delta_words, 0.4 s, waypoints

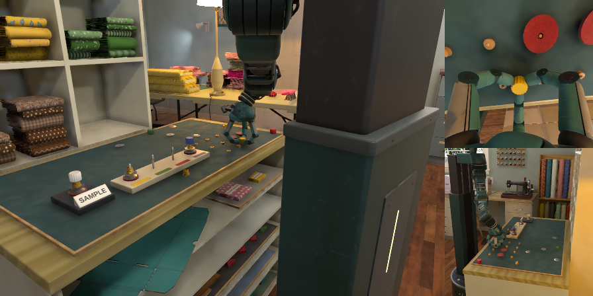R 71 351 1095, 0 100 0, 96 0 29, 22, tips 0 -19 135, 17 10 136, -16 9 136. Base. Camera 1145, 0 32 95, 100 1 0

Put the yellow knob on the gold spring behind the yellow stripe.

R left 2 up 84 near 2 close 15t500502499i496498498m503498499
